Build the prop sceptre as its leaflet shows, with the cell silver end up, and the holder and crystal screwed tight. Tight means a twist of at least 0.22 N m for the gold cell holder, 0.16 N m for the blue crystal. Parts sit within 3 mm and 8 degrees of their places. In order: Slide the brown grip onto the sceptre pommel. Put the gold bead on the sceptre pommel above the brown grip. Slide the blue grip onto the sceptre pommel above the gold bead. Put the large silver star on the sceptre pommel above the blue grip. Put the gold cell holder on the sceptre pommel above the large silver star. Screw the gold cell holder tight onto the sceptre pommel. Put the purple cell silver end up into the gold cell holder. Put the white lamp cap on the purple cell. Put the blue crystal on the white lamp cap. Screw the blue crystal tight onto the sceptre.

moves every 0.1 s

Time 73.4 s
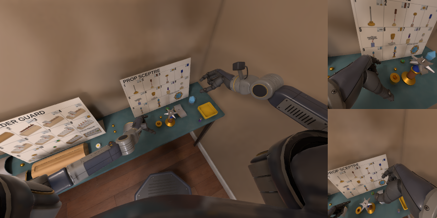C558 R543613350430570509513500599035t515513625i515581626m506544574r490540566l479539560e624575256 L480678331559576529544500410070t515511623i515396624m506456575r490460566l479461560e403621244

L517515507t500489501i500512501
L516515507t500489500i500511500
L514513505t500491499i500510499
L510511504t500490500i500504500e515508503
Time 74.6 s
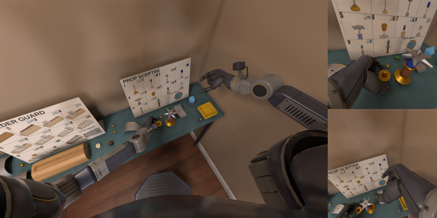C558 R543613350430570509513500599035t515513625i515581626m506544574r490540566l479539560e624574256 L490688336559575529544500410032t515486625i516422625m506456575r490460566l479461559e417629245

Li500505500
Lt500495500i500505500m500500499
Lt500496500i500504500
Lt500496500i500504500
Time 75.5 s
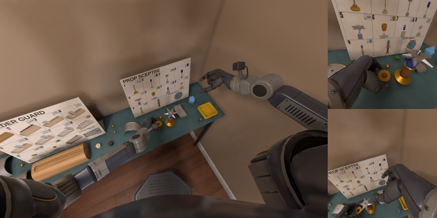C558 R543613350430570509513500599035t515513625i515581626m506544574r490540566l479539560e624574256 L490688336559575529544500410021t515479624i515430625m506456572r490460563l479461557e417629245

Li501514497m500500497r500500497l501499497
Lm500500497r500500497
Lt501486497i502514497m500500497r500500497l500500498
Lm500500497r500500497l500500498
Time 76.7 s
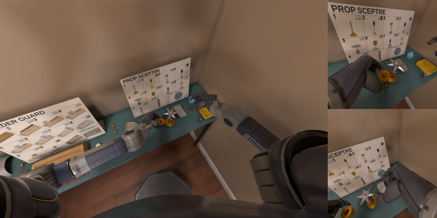C558 R534640343432570519528500596030t515516624i515578625m507544574r490540566l479539560e610606245 L495663328562575521531500405021t515478624i515430625m506455563r490458557l478458551e403620253

R486550484500509499500e470530475 L503458520499515499500e477461548
R486550486500509499500e476521484 L501465532500514499500e482453553
R485549488500509499500e483515495 L501472537500512499500e489449552
R484548490500509499500e484514504 L503484533500509499500
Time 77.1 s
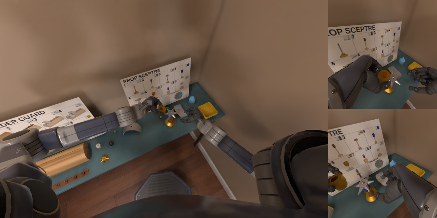C558 R527665336436571530542500591030t515516625i515578625m507544574r490540566l479539560e599617237 L496647342566575506509499400021t515478624i515430625m506455563r490458556l478458551e396601274

R484547494500510499500e480517507 L505495525501505500500
R486538498500509500500e478518507 L504500513501502500500
R488526501501506500500e481514506
R494514501500504499500e489508505 L499500499
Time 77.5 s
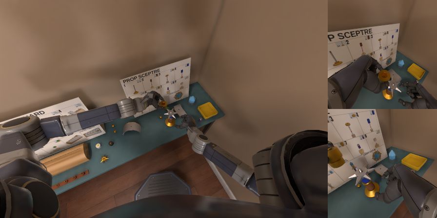C558 R521680336440571537552500585030t515516625i515578625m507544574r490540566l479539560e590624239 L498647347566575504506500400021t515478624i515430625m506455563r490458556l478458551e397595282

R498504500
R500500500500500500500
hold
hold
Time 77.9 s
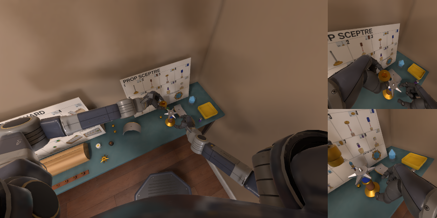C558 R521681337440571537553500585030t515516625i515578625m507544574r490540566l479539560e589624240 L498647347566575504506500400021t515478624i515430625m506455563r490458556l478458551e397595282

R491505505t500503500i500497500e495504511
R482512510t500505500i500496500e489508521
R478515512t500503500i500497500e485510523
R480515512t500504499i500496499e484509520
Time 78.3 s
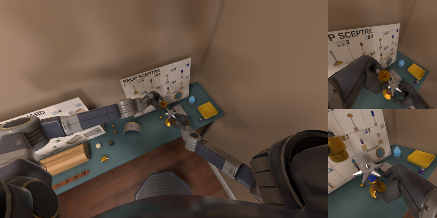C558 R514686341440571537552500585025t515519625i515574625m507544574r490540566l479539560e586627247 L498648347566575504506500400021t515478624i515430625m506455563r490458556l478458551e398595282

R486514508t500499500i499500500e485508512 L500499499
R492512503t500499500i500501500
R497506500
hold
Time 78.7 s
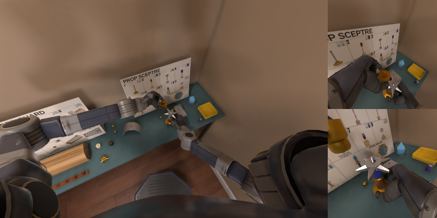C558 R511690343440571537553500585025t515519624i515575625m507544574r490540566l479539560e580630250 L498647347566575504506500400021t515478624i515430625m506455563r490458556l478458551e398595282

R501500499
hold
hold
R500502499
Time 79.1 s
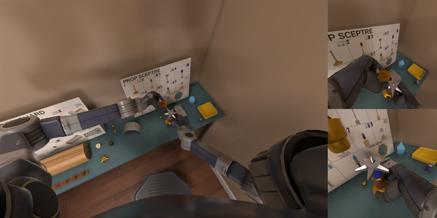C558 R511690343440571537553500585025t515519624i515575625m507544574r490540566l479539560e580630250 L498647347566575504506500400021t515478624i515430625m506455563r490458556l478458551e398595281

R500505499
R500506499
R500506499
R500507499
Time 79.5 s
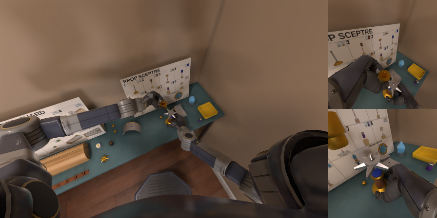C558 R511692344440571538553500585027t517518624i516577625m507544574r490540566l479539560e579630250 L498647347566575504506500400021t515478624i515430625m506455563r490458556l478458551e398595282

R500508499500500500500t498502500
R500508499t498507499i499494499m500500499r500500499l500500499
Rt498509499i500491499m500500497r500500497l500500498
Rl500500497
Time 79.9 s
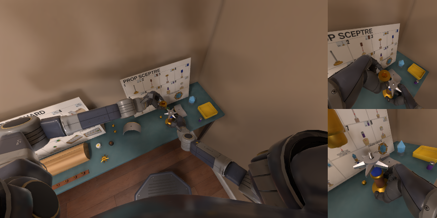C558 R511693344440570538552499585028t518518624i516578625m507544572r490540564l479539558e578631250 L498647347566575504506500400021t515478624i515430625m506455563r490458556l478458551e398595282

Rm500500497r500500497
Rt497510499i499490499m500500497r500500497l501501498 L502500499
R501507499t497511499i499489499m500500497r500500497l501501498 L510501497
R501509499t498512498i500488498m500500497r500500497l501501498 L519503495
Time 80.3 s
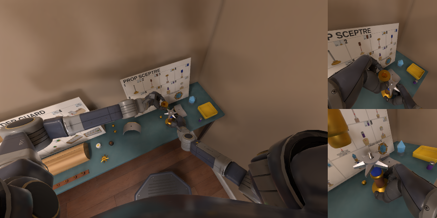C558 R511693344439570538552499585028t518518625i516578625m507544569r490540561l479540555e579631250 L501648346566575504506500400021t515478624i515430625m506455563r490458556l478458551e399596283

R501510499t498513498i500487498m500500497r500500497l500500498 L523505495
R500510499 L522506495
R500511499m500500497r500501498l500500498 L516507497
L507509499
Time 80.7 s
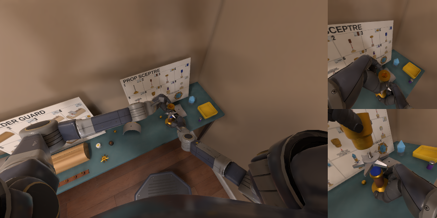C558 R511693344439569538552499585028t520518625i518578625m507544565r490540558l479540553e578631250 L508651345566575504506500400021t515478624i515430625m506455563r490458556l478458551e405603284

L502509500
Rm500501498r500501499l500501499 L500508500e502501500
L500507500e501500500
L500506501e501503499
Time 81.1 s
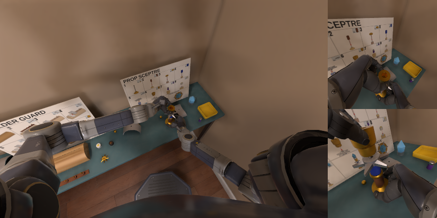C558 R511693344439570538552499585028t520518625i518578625m507545563r490541557l478541552e578631250 L509654345566575504506500400021t515478624i515430625m506455563r490458556l478458551e407604283

Rr499501499l500501499 L500504500
hold
hold
hold
hold
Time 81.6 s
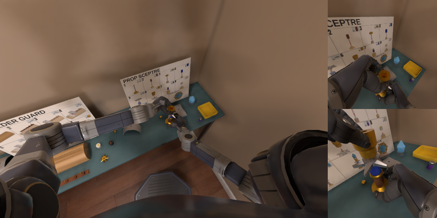C558 R511693344439570538552499585028t520518625i518578625m507545563r490542556l478542551e578631250 L509655345566575504506500400021t515478624i515430625m506455563r490458556l478458551e407605283

L500501502
hold
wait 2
Lt502487498i502511498r500499500
Lt501497500i501499501m500503510
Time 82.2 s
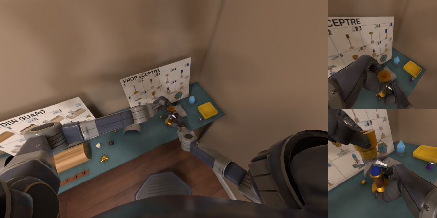C558 R511693344439570538552499585028t520518625i518578625m507545563r490542556l478542551e578631250 L509655345566575504506500400021t515479624i515430625m506455563r490457556l478458551e407605283

Lt501509502i502483502m498494539r500500502l500501501
Lt501522501i505470500m499460558r501503504l501501504
Lt500527499i505472498m499444548r501504506l501502507
Lt500520498i506484498m500450525r500501507l500501504
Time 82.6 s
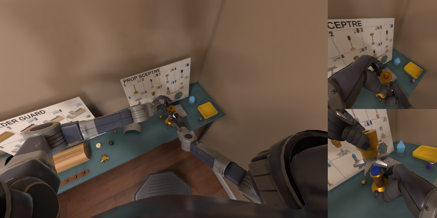C558 R511693344439570538552499585028t520518625i518578625m507545563r490542556l478542551e578631250 L508654346566575505507500400068t516499626i520403626m504428620r491460560l479460555e407604283

Lt500514497i504492498m502470505r500500505
Lt500507498i502495499m501485499r500499503l500500502
Li501498499r500500502
hold
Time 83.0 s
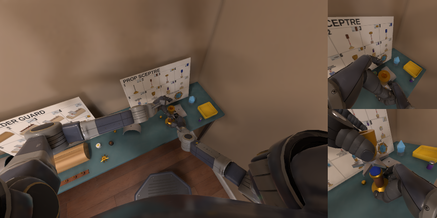C558 R511693344439570539552499585028t521518625i518578625m507545563r490542556l478542551e578631250 L509655345566575504506500400096t515512623i523395625m506395625r490460566l478460558e407605283

R500511499 Lt500492501i500505501m500504500l501501502
Lt500483501i500513501m500513500
L500500500499498501500t500484501i500515501m500513500
L501500500499492507500t500487500i500512500m500513500
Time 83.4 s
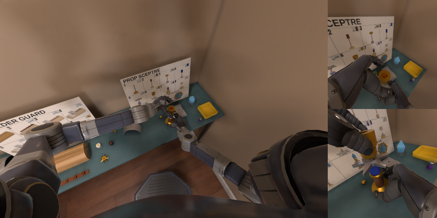C558 R511693344439569539552499585028t521518625i518578625m507545563r490542556l478542551e578631250 L509655345566575504507500400081t515500624i524405626m506403625r490460566l479461560e407605283

L503499499498484513500t500486500i500511500m500513500
L504498499495477519500t500493500i500512500m500512500e540506520
L504499500492472523500t500494500i500505500m500510500e555496532
L505499501490470524500t500497500i500505500m500505500e566490533
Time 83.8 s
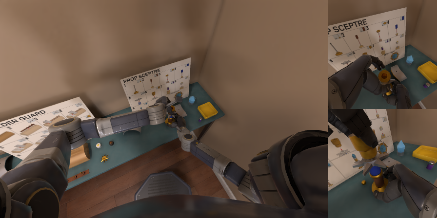C558 R511693345439570539553499585028t521518625i518578625m507545563r490542556l478542551e578631250 L509655346540590515538498408052t515486624i524420626m506420625r490460566l479461560e423607291

L505499501487470522500t499500500i500501500m501500500e571487528
L504499501485470521500t500495500i500504500m500501500r500500498l500500499e573482521
L504498501485468518500t500501500i500501500m500501500r500500499l500499500e571480512
L503498501488463511500t500494500i500503500m500504500l500500499e565481504
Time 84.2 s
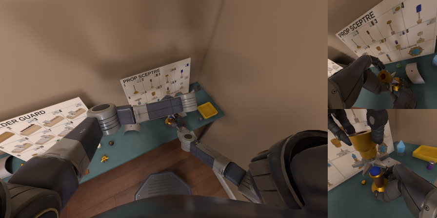C558 R511693344439569539552499585028t521518625i518578625m507545563r490542556l478542551e577631250 L509656346506600506576499435046t515483624i524423626m506422625r490460565l479461559e453601300

L501499500493462505500t500500501i500500499m500501500r500500501l500500501
L500500499497468502500t500501500i500499500
R499511499 L499500499499478501500t500502500i500499500
L498500500500489500500
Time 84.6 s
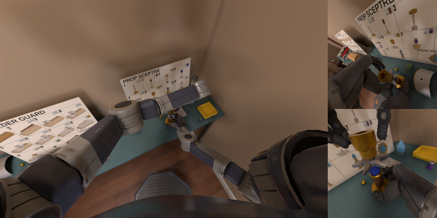C558 R510693344439569539552499585028t521518625i518578625m507545563r490542556l478542551e577631250 L509655345500600500597500477046t515484625i524423625m506423625r490460566l479461560e470595299

hold
hold
hold
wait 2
L498501501
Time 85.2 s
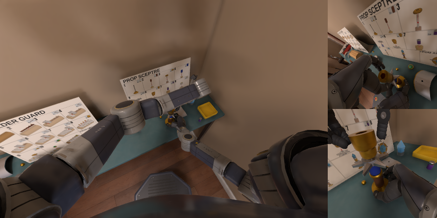C558 R510693344439569539552499585028t521518625i518578625m507545563r490542556l478542551e577631250 L509655345500600500598500480046t515483625i524423625m506423625r490460566l479461560e471595299

hold
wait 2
Lt500495500i500505500m500504500
L500500499
L500500499500501500500t500495500i500505500m500504500
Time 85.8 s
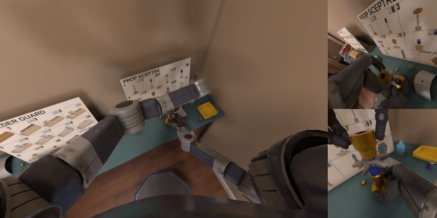C558 R510693344439569539552499585028t521518625i518578625m507545563r490542556l478542551e577631250 L509655345500600500598500480040t515481625i524427625m506426625r490460566l479461560e471595299

L499500500t500501500i500505500m500504500
L498500501500502500500i500505500m500504500
L499500501500504500500i500501500m500504500
L499500501499509499500i500499500m500504501
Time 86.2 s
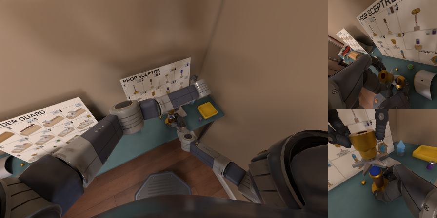C558 R511693344439569539552499585028t521518625i518578625m507545563r490542556l478542551e577631250 L509655345500600500597500476037t515482625i524430626m506430625r490460566l479461560e470596299

L499500500499517499500t500498500i500501500m500499500
L499501501500532500500t500493499i500505499m500502499r500500499l500500499e468508505
L500501501501546500500t500490498i500506499m500503498r500500497l500500497
L499501500500552500500t500492499i500504499l501500497e449506504
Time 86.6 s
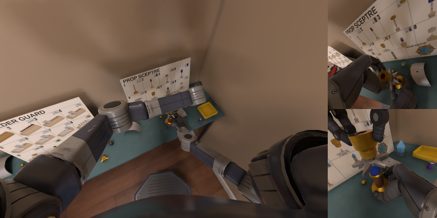C558 R510693344439569539552499585028t521518625i518578625m507545563r490542556l478542551e577631250 L509655345500600500582500443034t516480625i524431625m506430625r490460566l479461560e457599301

L499500500500553500500t500491498i499504499r500500497
L499500500500552500500t500490498m500504499r500500497l501499497e447499500
L499500500500552499500t499488498i499505499m500505499
L499500500499553499500t499488498i499507499r500500497l500500498e450490497
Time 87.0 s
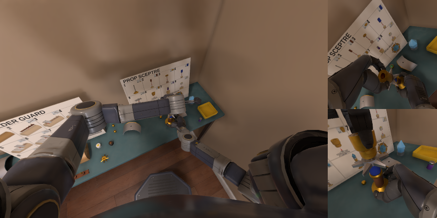C558 R511693344439569539553499585028t521518625i518578625m507545563r490542556l478542551e577631250 L510655345500600500517500402033t517479624i524431625m506430625r491460562l479460556e435599300

L499500500500552499500t499487497i499508498m500507498r500500497l500500498
L499501501500548499500l500500498e466481499
L499501500499544500500t498488497r500499498l500499498
L499501500499540500500r499499498l500499498
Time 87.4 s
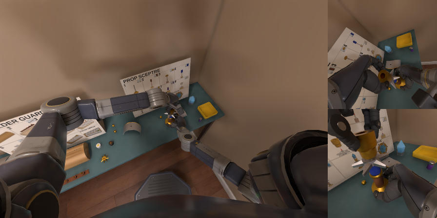C558 R511693344439569539553499585028t521518625i518577625m507545563r490542556l478542551e577631250 L510656345499600500438499421033t516478624i524431625m506430625r491460558l479460553e420591300

L499500501500535499500
L498500502500531499500
L498500502499530499500t501488498r500498499l500499499
L499500502499531500500
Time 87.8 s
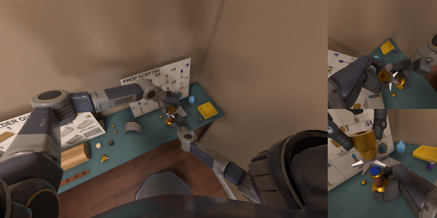C558 R511693344439569539552499585028t521518625i518577625m507545563r490542556l478542551e577631250 L510656344500600500411500455033t515478624i524431625m506430625r490459557l479459552e418587301

L499500502499532500500
L499500502499534500500e521507505
L499500502499540500500
R500511499 L499501502500546500500
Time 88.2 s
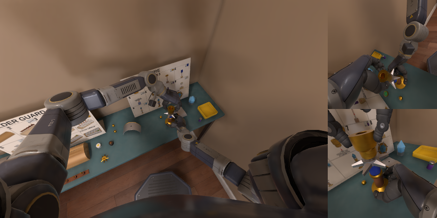C558 R511693345439569539553498585028t521518625i518578625m507545563r490542556l478542551e577631250 L510656345499600500401499513033t516478624i524431625m506430625r490458556l478458551e427590303

L500500501499542499500e546493512
L500500501499534499500
L500500501499520500500t498487498
L500499501499507500500
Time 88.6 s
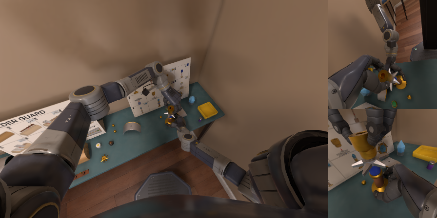C558 R510693344439569539553498585028t521518625i518577625m507545563r490542556l478542551e577631250 L509655344500600500419500559033t516479624i524431625m506431625r490458556l478458551e443587307

hold
L500500501500500500500
Lt499489498i499506499m500506498
Lt500495499i500502499m500502499
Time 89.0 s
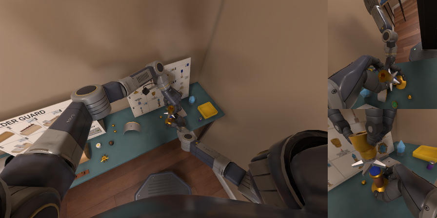C558 R511693345439569539553498585028t521518625i518577625m507545563r490542556l478542551e578631250 L510655345500600500420500560033t516479625i524431625m506430625r490458556l478458551e444587307

L500500501500498500500t500501500i500499500m500499500
L500500501500492500500t500502500i500498500m500498500
L500500501499484500500t500503500i500497500m500497500
L500501501499471500500t500504500i500496500m500496500e465505493
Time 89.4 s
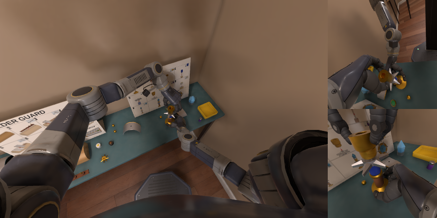C558 R510693344439569539553499585028t521518625i518577625m507545563r490542556l478542551e577631250 L510655345500600500413500550038t516481625i524429625m506428625r490458556l478458551e439588306

L499501500500458500500i500495500m500495500r500500503l500501503
L499500499500455500500t499502500i500496500r500501504
L500499500500459499500r500503504l501502506e468495492
L500500500500462500500r500501505l500501503
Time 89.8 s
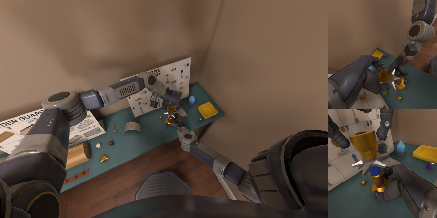C558 R511693345439570539553498585028t521518625i518577625m507545563r490542556l478542551e578631250 L510655345500600500401500490046t515484625i524424625m506423625r490459560l478460555e422589302

L500500500500465500500r500501505l500500503e485489498
L501500499500467499500r500499503l500500502e491505494
L501500500499468499500r500500502e497523489
L500501501499465500500r500500502e504533486
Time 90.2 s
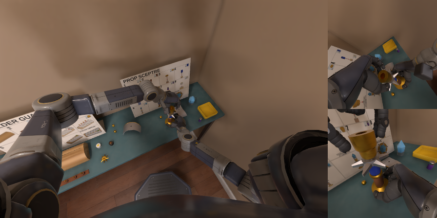C558 R511693344439569539553498585028t521518625i518577625m507545563r490542556l478542551e577631250 L510656345500600499418500443046t515484625i524423625m506423625r490459565l478460558e418591300

L499500502500462501500l500500501
L500500502501459501500
L500501501500454501500t500499500
L500501500500450501500l501501501e537516501
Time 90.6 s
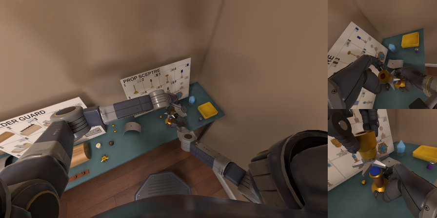C558 R511693344439569539553498585028t521518625i518577625m507545563r490542556l478542551e578631250 L510655345500600499458500409046t515484625i524423625m506423625r490460566l478460559e425602296

L499501501500448501500
L499501501500448501500e549505505
L498501500500448501500e552498506
L499500500500451501500e550492506
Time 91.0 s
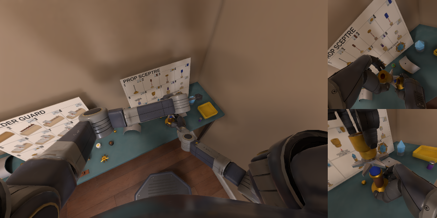C558 R511693344439569539553498585028t521518625i518577625m507545563r490542556l478542551e577631250 L510655346501600500542500409045t515483625i524423625m506423625r490460566l479461560e445605298

L499500499499459501500
L499501499499471501500
L499501499499486501500
hold
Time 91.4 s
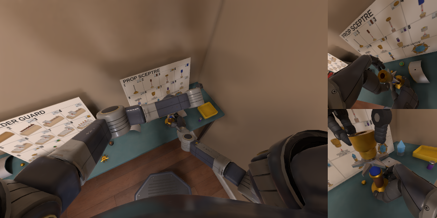C558 R510693344439569539552499585028t521518625i518577625m507545563r490542556l478542551e577631250 L509655345501600500577499436045t515483625i524423625m506423625r490460566l479461560e458602298

hold
L499500500500500500500
hold
Lt500495500i500505500m500505500
hold
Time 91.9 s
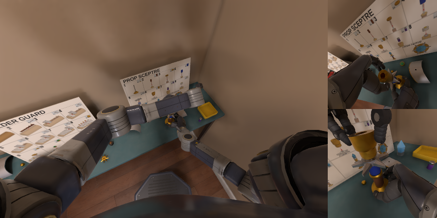C558 R510693344439569539552499585028t521518625i518577625m507545563r490542556l478542551e577631250 L509655345500600500577500436043t515482625i524425625m506424625r490460566l479461560e458602298

L498500500t500495500m500505500
L498500500500501500500t500500499i500504500m500505500
Li500504500m500505500
L499501501500502500500i500504500m500501500
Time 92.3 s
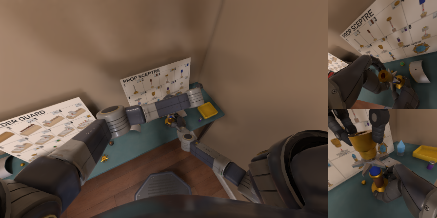C558 R510693344439569539553498585028t521518625i518577625m507545563r490542556l478542551e577631250 L509655345500600500577500436036t515481624i524430625m506430626r490460566l479461560e457602298

L499501500500505500500t500496500i499500500m500501499
L500500500500511500500t500490499i499502500m500503499r500500498l500499498
L500500500500520500500t501485498i499505499m500506498r500500497l501500497e480501502
L499500501500534500500t500485497i499507498m500507498l501500497
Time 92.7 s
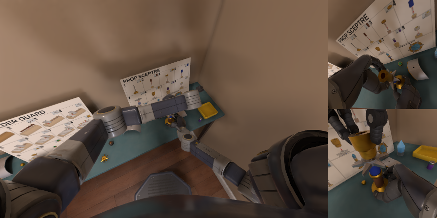C558 R510693344439569539553498585028t521518625i518577625m507545563r490542556l478542551e577631250 L509655345500600500564500423034t516479624i523430626m506430625r490460565l479461558e452603299

L499500501500546500500i500508498m500508498r500500497l501500497e453501500
L499500501500550499500t500489498i500506499m500506499r500500497
L500500501500551499500t500488498r500500497l500500498e451495496
L500501500500551500500t500486497i499506499m500506498r500500497l500500498
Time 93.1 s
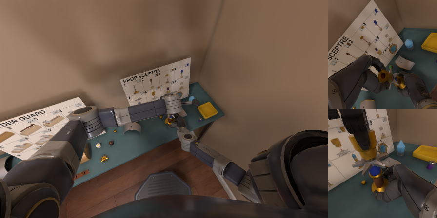C558 R511693345439569539553498585028t521518625i518577625m507545563r490542556l478542551e577631250 L509655345500600500497500400033t516479624i524431625m506431626r490460561l479461555e432603298

L500501500500550500500t500485497i499507498m500507497l500500498e461485498
L500501500499546499500r500499497l500499498
L500501500499543499500l500499498
L500500500499539499500
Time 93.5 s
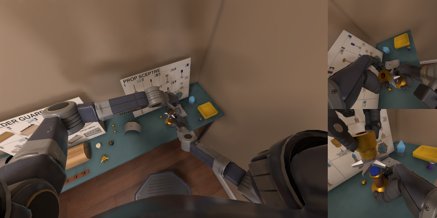C558 R511693344439569539553498585028t521518625i518577625m507545563r490542556l478542551e577631250 L510656345499600500433499426033t516478624i524430625m507431625r491459558l479460552e419595298

L500500500499535499500r499499499l500499499
L500501500500533499500e501486507
L500500500500533499500
L500500501500534500500r500499499
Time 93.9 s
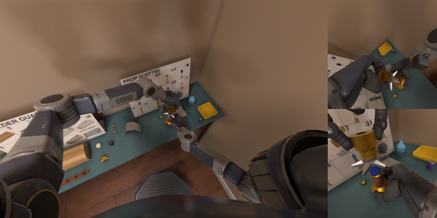C558 R511693344439569539553498585028t521518625i518577625m507545563r490542556l478542551e577631250 L510656345500600500405500469033t515478624i524430625m507431625r490459557l478459551e419590300

L500500500500535500500
L500500500500540500500t500487498i499507499m499507499r500499499
L499501500500546500500t500490498i499505499m499505499r500499499l500499500e540495513
L500500500500543499500i499506499m500506498
